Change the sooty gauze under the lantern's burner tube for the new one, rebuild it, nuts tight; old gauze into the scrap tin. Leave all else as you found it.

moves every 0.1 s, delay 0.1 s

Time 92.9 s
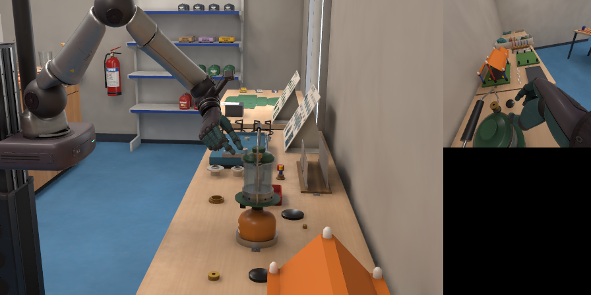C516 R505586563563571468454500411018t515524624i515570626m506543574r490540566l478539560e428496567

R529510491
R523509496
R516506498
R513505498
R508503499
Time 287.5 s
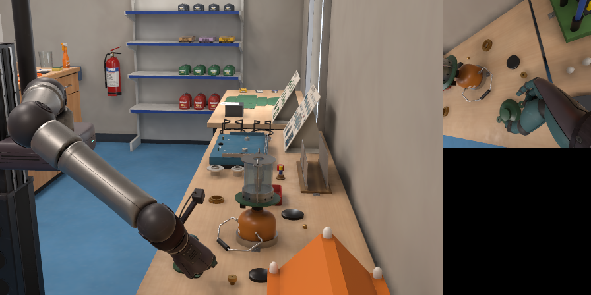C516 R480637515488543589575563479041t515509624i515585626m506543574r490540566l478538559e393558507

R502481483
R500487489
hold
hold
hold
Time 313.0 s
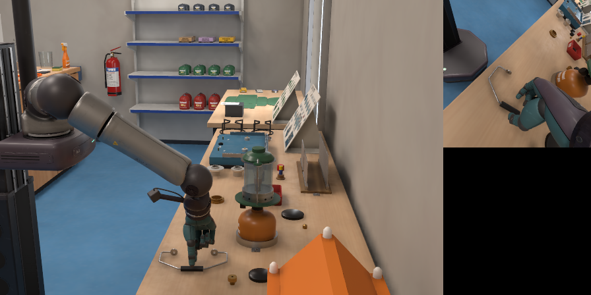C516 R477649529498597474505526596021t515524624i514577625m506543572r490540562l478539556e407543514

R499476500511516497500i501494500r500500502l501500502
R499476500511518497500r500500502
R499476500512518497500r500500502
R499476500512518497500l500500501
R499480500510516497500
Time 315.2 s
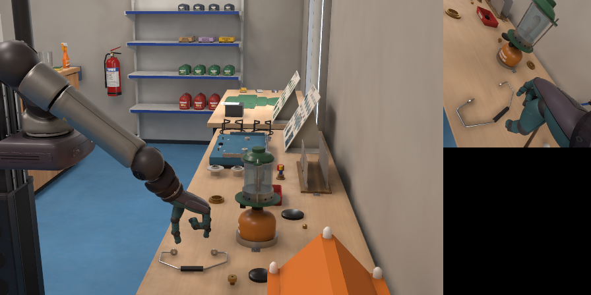C516 R477633528499600501593500537039t515510624i515584626m506543574r490540566l479539560e386524513

R499499497499542500500
R499499497499542500500
R499499497499542500500
R499500498499542500500e558475561
R500501499498542500500
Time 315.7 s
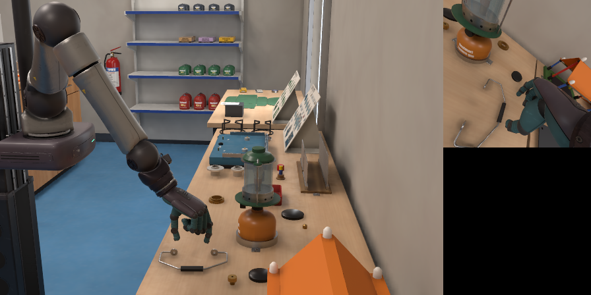C516 R476634527500600501597501476040t515510624i515584626m506543574r490540566l479539560e406505531

R499502500498541500500
R499502500498541500500
R499503501499541501500e548502570
R500503501500539501500
R501503502500536500500
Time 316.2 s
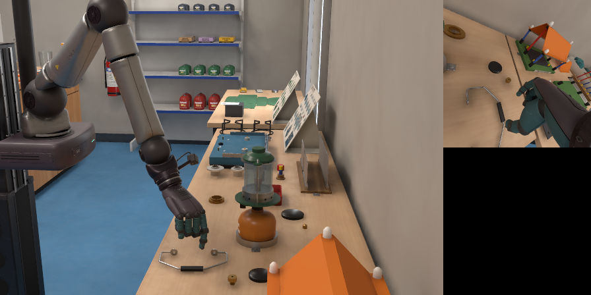C516 R476634526500600500565500424040t515510624i515584626m506543574r490540566l479539560e428500558

R502503502500535500500e524511541
R501504502499536500500
R499505502500535501500
R498505503501530501500
R498503503501521501500
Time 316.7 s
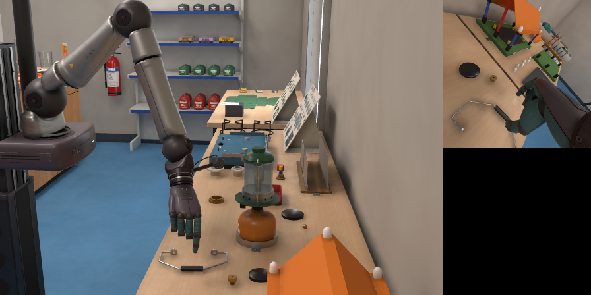C516 R477636526500600499517499401040t515510624i515584626m506543574r490540566l479539560e438504574

hold
hold
hold
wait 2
Rt500497500i501503500m500500504
Rt500491501i503510501m499505523
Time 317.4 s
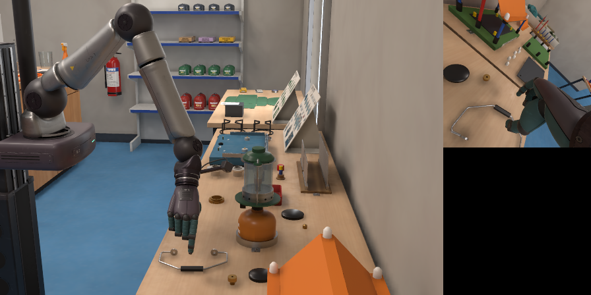C516 R476636527499600500499499400040t515510624i515584626m506543574r490540566l479539560e439506572

Rt500484500i506517500m498529544
Rt500483498i506516498m497552542
Rt500488498i505510498m498554524
Rm503532506
Rm503515500
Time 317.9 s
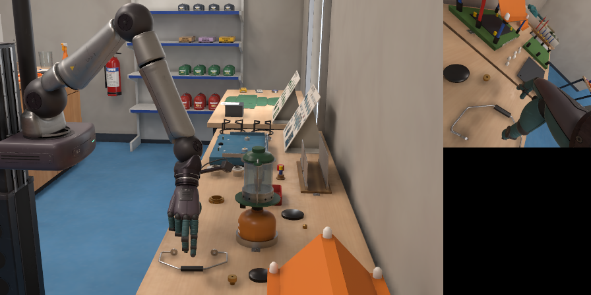C516 R476636527499600500499500400092t515490623i522603625m503591625r490540566l479539560e439506572

hold
hold
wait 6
R499503500t500512501i500490501m500493500
R499506500t500517501i500485501m500488500
R499509500t500514500i500486500m500488500
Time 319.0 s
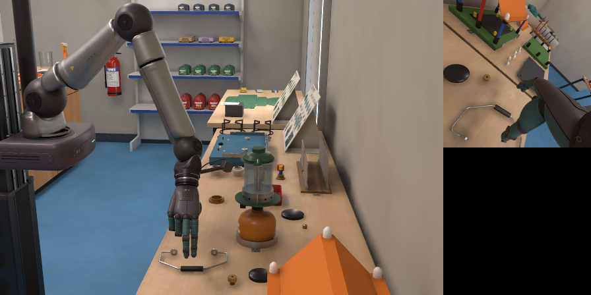C516 R476637527499600500499500400096t515491624i523603625m506604625r490540566l479539560e439506572

R500510499500501499500t500512500i500488500m500488500
R499510499t500514500i500487500m500488500
R499510500t500514500i500487500m500488500
R499510500t500511500i500488500m500488500
R499511500t500509500i500489500m500488500
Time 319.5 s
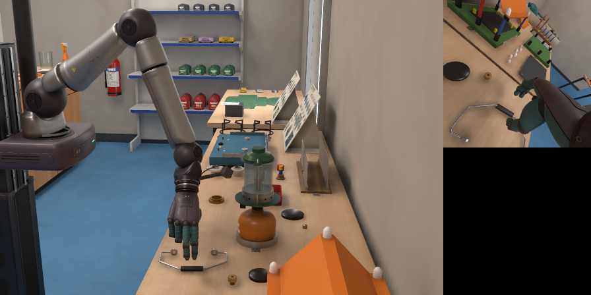C516 R476641527500600500498500400051t515515624i523579625m506583625r490540566l479539560e441509572

R499511500t500507500i500495500m500489500
R499510500t500502500i500497500m500495500
R499510500t500502500m500496500
R499510500t501502500i500497500
R499510499t500501500i500499500
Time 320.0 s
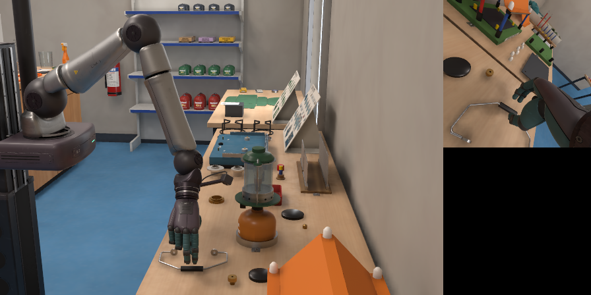C516 R476646527500600500498500400031t515524624i523569625m506570625r490540566l479539560e444513572

R499511499t500505499i500497499m500497499l500500499
R499512499t500500501i500501500m500501500l501500500
R499512500501500499500t500499500m500501500
R499512500
R499511500t500499500
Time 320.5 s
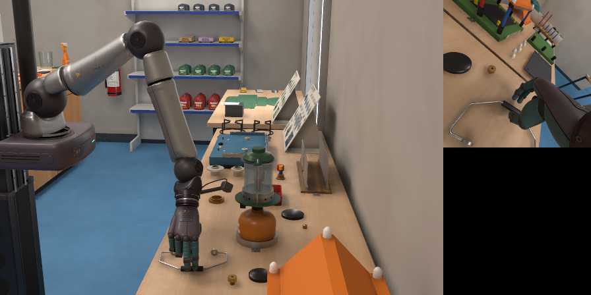C516 R476651527500600500498500400027t515526625i523568625m506568625r490540566l479539559e446517572

R499508500500500500500
hold
hold
hold
Rt500505500i500495500m500496500
hold
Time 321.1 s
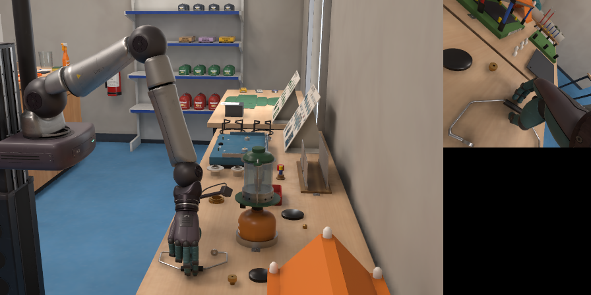C516 R476653527501600500498500400028t515525624i523568625m506568625r490540566l479539559e447520572

Rt500506500i500495500m500495500
Rt501506500i500495500m500495500
Rt501506499i500495500m500495500
Rt501508499i500495500m500495500
Ri500495500m500495500
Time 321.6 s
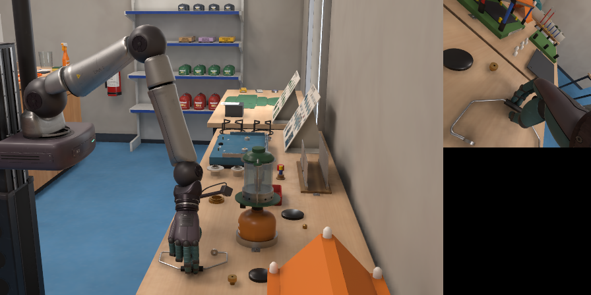C516 R477653527501600501498501400018t514528625i524561625m506561625r490540566l479539559e447519571

Ri500495500m500495500
Rt500501500i500494500m501500500
Rt501506499i500498499m500499499
Rt501512497i499497498m500497498r500500498l500501498
Rt501517495i499496497m499494497r500500497l500500497
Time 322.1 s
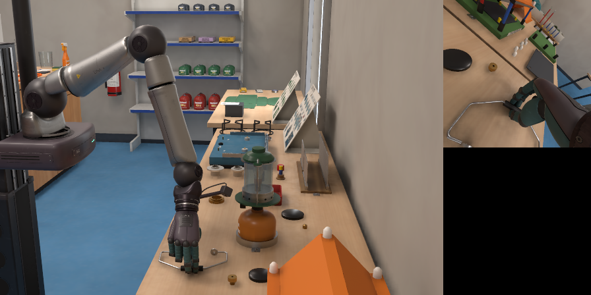C516 R476653526501600500498500400011t515530625i524555626m507557625r490540566l479539559e447519572

R499497500i499494498r500500497
R499489499r500500497l501500497
R499477499i498493498m500494498r500500497
R499466500r500500497l501501498
R499459500r500500497l500500498
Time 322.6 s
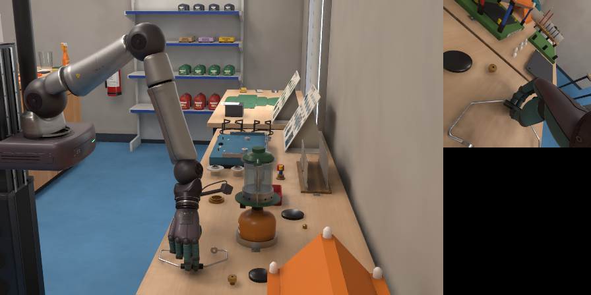C516 R477651527500600500498500400009t515532625i524556626m506557625r490540561l479539555e446517571

R499457500
R499457501r500501497l500500498
R499457502498499499500e478469507
R500457506496497497500e479469515
R500457510494494494500r499501499l500501499e479470524
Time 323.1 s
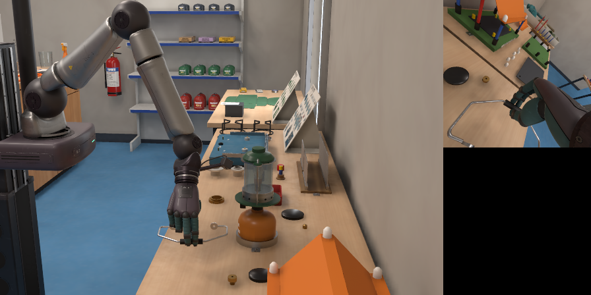C516 R476633527501600500498500400009t515532625i523556626m507557625r490541557l479540552e436503571

R501459514491491492500
R501463518488489490500
R502469521486488488500r500502499l500501499
R502475522486487487500
R502479522485487486500
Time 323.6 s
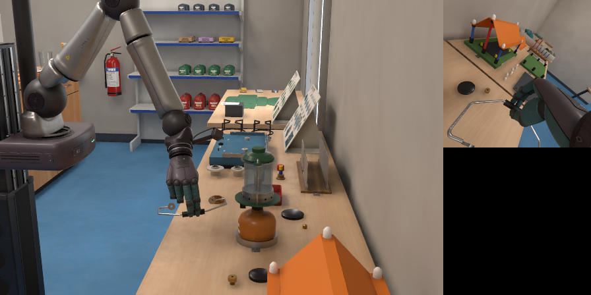C516 R478616532514598486510485402009t515532625i523556626m507557625r490542556l478541551e428492584

R502480522485486486500
R503480521485486486500
R503480521485486486500
R503481522486486486500
R503481522486486486500
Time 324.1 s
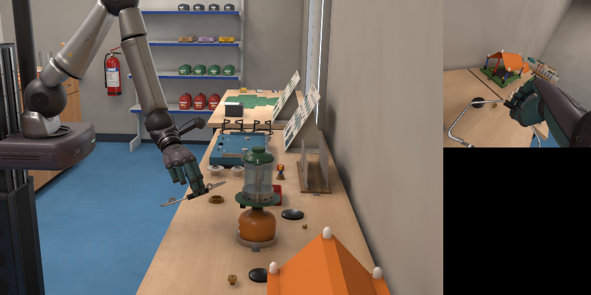C516 R480607541536588470523461411009t515532625i523556626m507557625r490543556l478542550e427490594

R502481521485486486500
R502481521485486486500
R502482520485486486500
R502482520485487487500
R503482520485487487500
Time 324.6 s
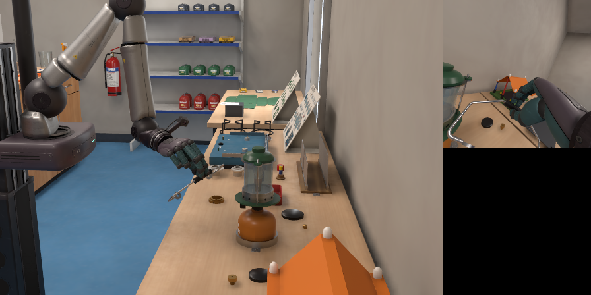C516 R482598550560571463530437428009t515532625i523556626m507557625r490543556l478542550e431494599

R502482520485487486500
R502482519485486486500
R502482519485486486500
R503481519485486486500m499493497
R503481518485486486500
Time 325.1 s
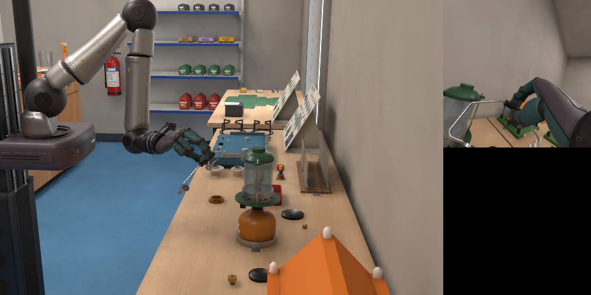C516 R485590559579549463528418451009t515532625i523556626m507557625r490543556l478542550e438503606

R503482518485486486500e515527516
R503482518485486486500e513531527
R503482518485486486500e510535538
R504482518485486486500e507538544
R508480518485487486500e503537541
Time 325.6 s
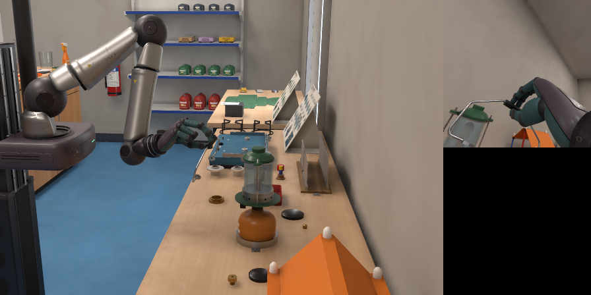C516 R487581567593524473518405475009t515532625i523556626m506556625r490543556l478542550e444515615

R514478516486487487500e499537541
R523477512488489488500e496533539
R533477508490491491500e494530535
R536480503494495494500e493525528
R532485500497497497500e493520524
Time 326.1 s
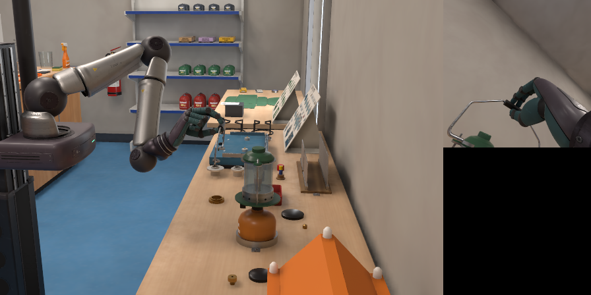C516 R495571574599503487503400497009t515532625i523556626m506556625r490543556l478542550e444530632

R521490498e495514516
R511495498e497508509
R503498498
hold
hold
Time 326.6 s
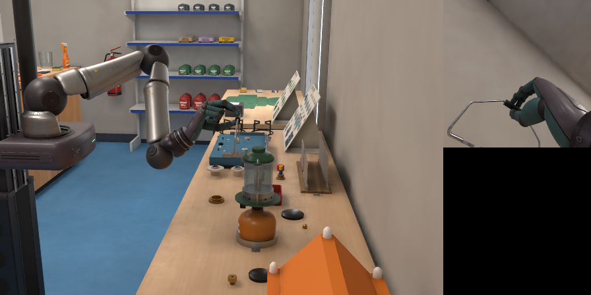C516 R504567574600500490500400500009t515532625i523556626m506556625r490543556l478542550e442536639

hold
hold
R498499498
R498500497
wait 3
R507499498500500498500t500514496e500509505
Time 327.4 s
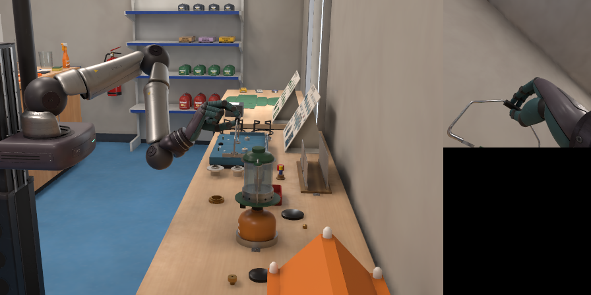C516 R504567574599501490501400500009t515532625i523556626m506556625r490543556l478542550e442536639

R516499498500501497500e500517507
R525500498499501496500e502519505
R528501498499501496500
R525502498499501496500
R520503497
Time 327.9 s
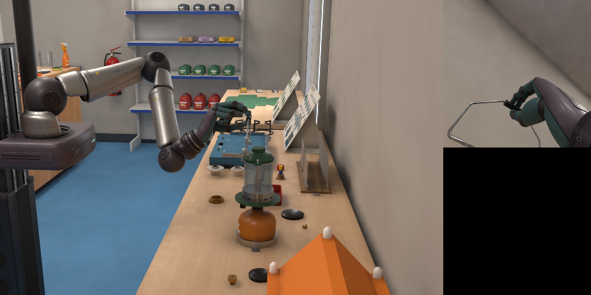C516 R513568573599496489496400501009t514532625i523556626m506556625r490543556l478542550e443541640

R513504498
R509505498
hold
hold
hold
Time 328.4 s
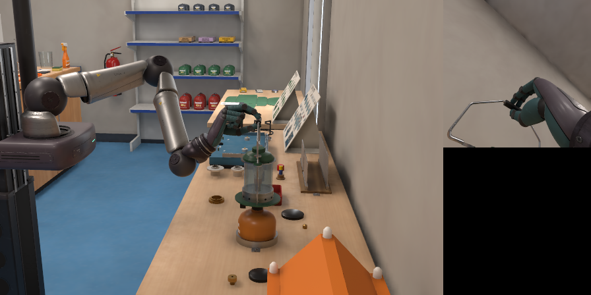C516 R518569573599494489494400501009t514532625i523556626m506556625r490543556l478542550e445544637

hold
R499500499501500500500
R500501500502499500500
hold
R499501499
R499502499501500500500
R499503499
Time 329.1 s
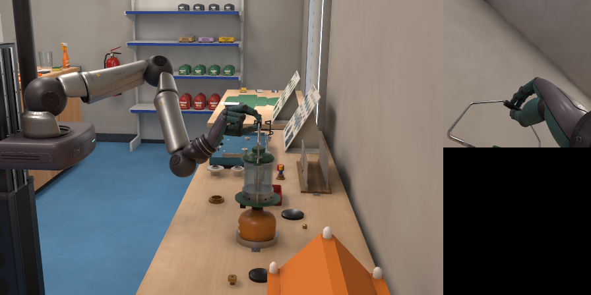C516 R518570573599495489495400499009t514532625i523556626m506556625r490543556l478542550e445544637

R499503499
R498502499
R498501499
R498501499
hold
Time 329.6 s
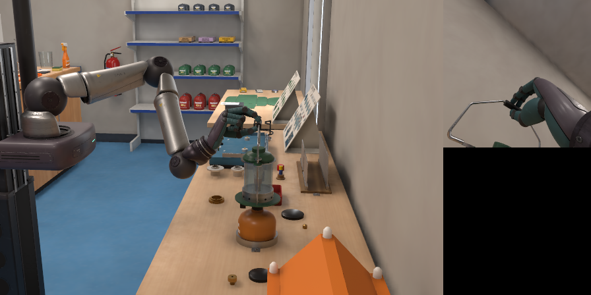C516 R518571573599495489495400499009t514532625i523556626m506556625r490543556l478542550e445545637

R499501499
R500500499
R500500499
hold
R499500499
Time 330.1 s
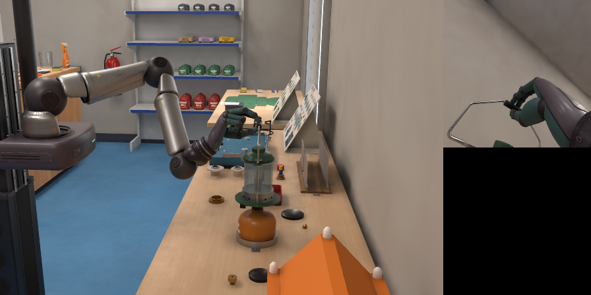C516 R518572573599495489495400499009t514532625i523556626m506556625r490543556l478542550e445545637

R498501499
R498503499
R498504499
R499504499
hold
R499501499
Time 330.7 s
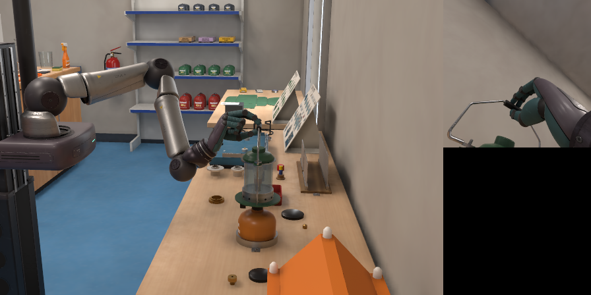C516 R518573573599495489495400499009t514532625i523556626m506556625r490543556l478542550e445546637

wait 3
Rt501507498i500497499m500496498
R499500499500499500500t499500500i500499500m500499500
Rt500498500i500502500m500502500
R499500499500500500500t500496500i500504500m500504500
Rt500491499i501513499m500512499r500499502l500499501
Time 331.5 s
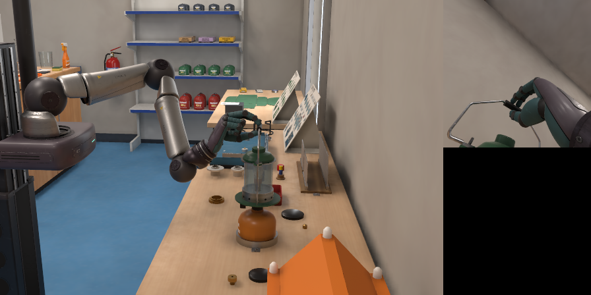C516 R518574573599495490495400499013t514530625i523558626m506558626r490543556l478542550e446547636

R498499499t501491500i500514500m500514500r500496504l501498505
R494499499t501495500i500510500m500510500r500499505l500499504
R489499500r500499503l501498504
R486499501r500501504l501499504
R485499501l501500504e497501505
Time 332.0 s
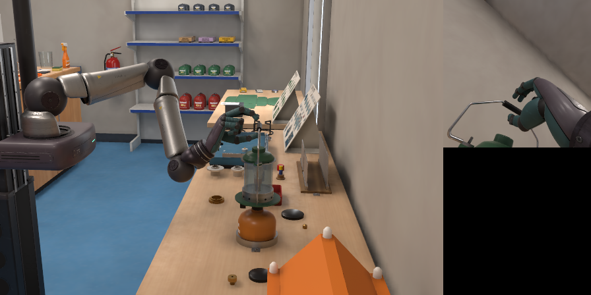C516 R516574573599495489495400499035t515522625i524572626m506572625r490541561l478539556e445546637

R484499500r500501503e496505507
R482500500r500500502e494509511
R477499501m500499500l500500501e491512516
R470499502r500499501e487516522
R463499503r500499501e483523526
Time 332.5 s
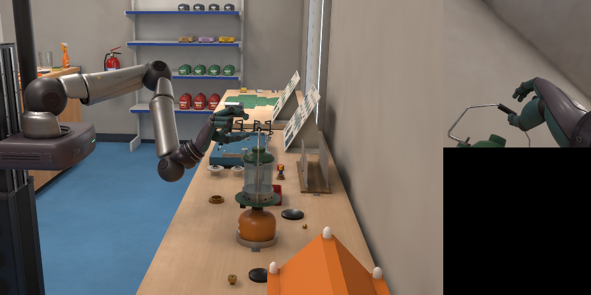C516 R509574574599495489495400499035t515522625i524572626m506571625r490541565l479539559e443548641

R459500504e479529529
R463499503e479529526
R471499502e481527521
R483499500e488518512
Re494509506
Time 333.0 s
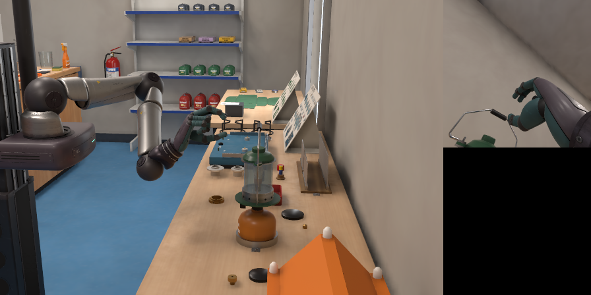C516 R494574576599495489495400499035t515522625i524572626m506571625r490540566l479539560e435559651

hold
hold
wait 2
Rt500497501i499505501m500496498
Rt500487502i497516502m499483487
Rt500475500i495526500m499475469
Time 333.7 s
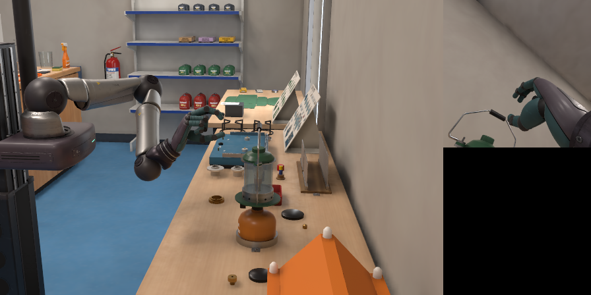C516 R494574576599495489495400499037t515519625i523575626m506568623r490540566l479539560e434561653

Rt501472498i495526497m500479461
Rt500480497i494517496m501491470
Rm501498482
Ri498502499
Rm500500496
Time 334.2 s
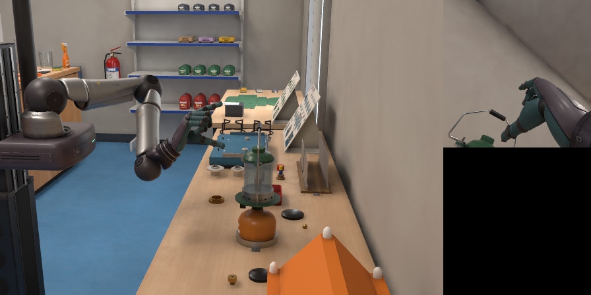C516 R494574576599495489495400499071t515489623i515606624m506543577r490540566l479539560e434561653

Rm500500498
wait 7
R498500499i500498501
R496503499501500506500t501511501i500482502
R493508499501500513500
R489513499502500522500t500514500i500488500
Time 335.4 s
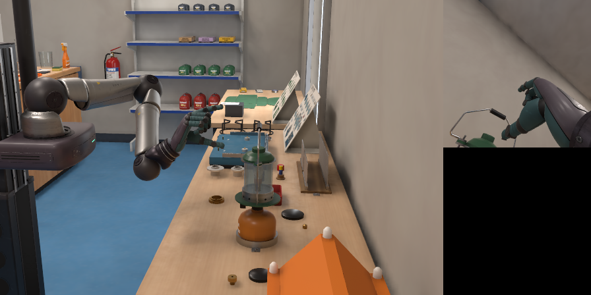C516 R493575576599499489498400498059t515495624i515593626m506543574r490540566l479539560e434561653

R487518500503500529500t500512500i500491500
R486520499503500533500t500513500i500489500
R486522499503500535500t500514500i500489500
R486522498503500535500t500512500i500488500e486479511
R486523499503500535500t500510500i500494500e486478510
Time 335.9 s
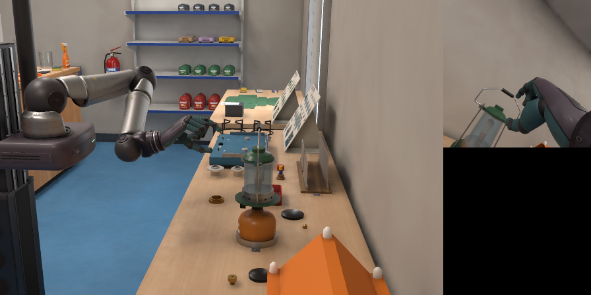C516 R488585576591541490541409495030t515515624i515576626m506543574r490540566l479539560e429555658

R486523499503500535500t500504500e488475506
R487524499504500535500t500502500i500493499m500500499l500500499e490471504
R488525499504501535500t500502500i500498500m500501500l501500500e490468502
R489526501506502534500t500503499i500496499e490465500
R492527506510508529500t501509498i501493498m500500498r500500498l500500498e483462502
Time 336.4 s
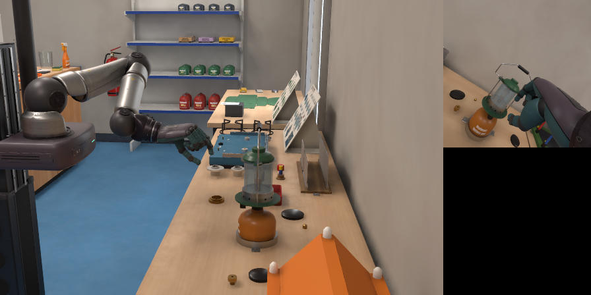C516 R482597576559581494580441490019t515522624i515568625m506543574r490540566l479539559e424544660

R497527512515515522500t500501500i500501500m500500501r500500501l500500501e477462505
R503525519519522511500m500500501r500500501l500500501e470470510
R508522524521527501500r500500501e467480514
R511520527521531494500e463490518
R512518527521533491500e464497518
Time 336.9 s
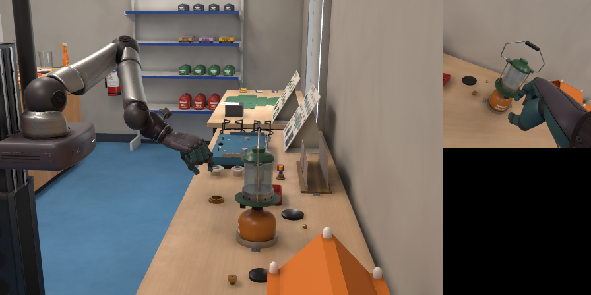C516 R482608583540592505583466456017t515525624i516569625m506544574r490540566l479539560e415530663

R514519527521534489500
R518522526521533489500
R527527526521533489500
R536532525521533490500
R550540524521532490500
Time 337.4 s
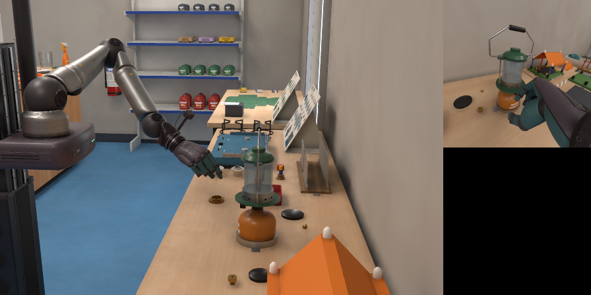C516 R492617595557581508546476414017t515524624i516569625m506544574r490540566l479539560e403533670

R560546522520530491500
R560550517517526492500
R552550513513521494500
R534545508508513496500
R518536504505507498500e511539492
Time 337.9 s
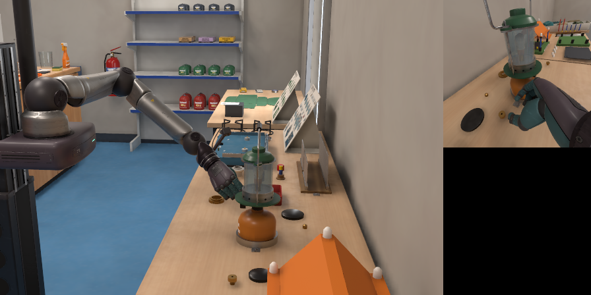C516 R516636603569572502506497400017t515524624i516569625m506544574r490540566l479539560e410557671

R506522501502502499500e506520495
hold
hold
hold
hold
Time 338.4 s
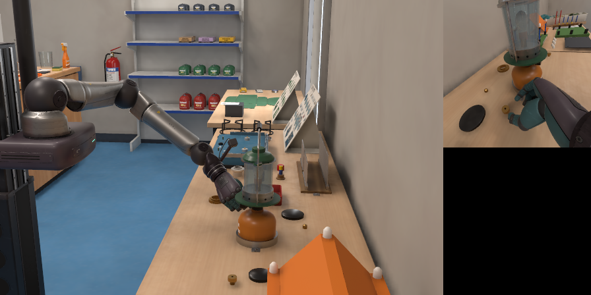C516 R519644604570571502503500400017t515524624i516569625m506544574r490540566l479539560e413567668

hold
hold
R500498499
hold
hold
R499499500
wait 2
R505506499
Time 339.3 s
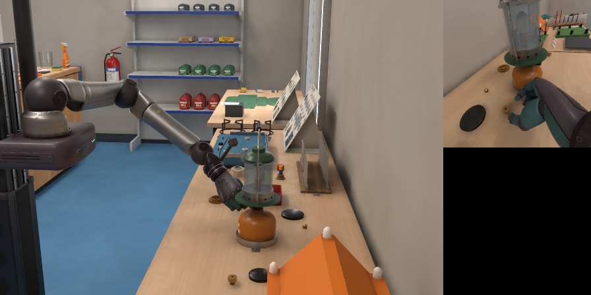C516 R519644604570571502503500400017t515524624i516569625m506544574r490540566l479539560e413567668

R511513499
R516517499
R516517499
R514515499
R512513500
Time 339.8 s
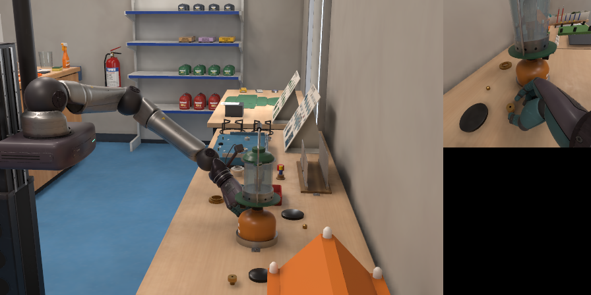C516 R525650604570571502503499400017t515524624i516569625m506544574r490540566l479539560e416573666

R508508500
hold
hold
hold
Rt500505500i500496500
hold
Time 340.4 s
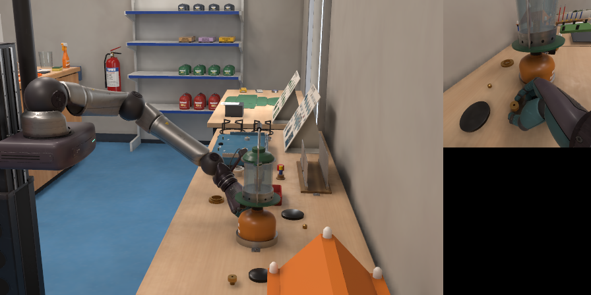C516 R528653604570571502503499400017t515524624i516569625m506544574r490540566l479539560e418577664

Ri500495500
R499499499t500504500i500495500
Ri500495500
Rt500499500i500499500
Rt500503499i500496499m500500499r500500499l500500499
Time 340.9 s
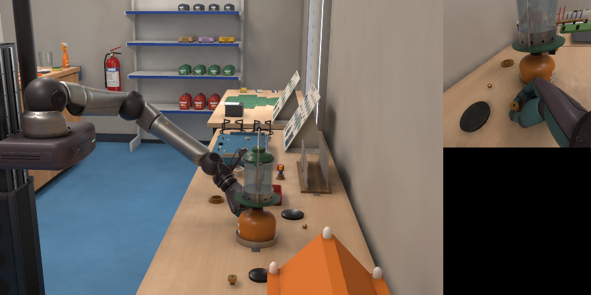C516 R528652604570571502503499400009t515530624i516563626m506544574r490540566l479539560e418577664

Rt501508497i501492497m500500497r500500497l500500497
R499497499t501512497i501489497
R499489499m500500497r500500497l501501497
R498478500m500500497r500500497
R496466501500499500500i502489496m500500497r500500497l501501498
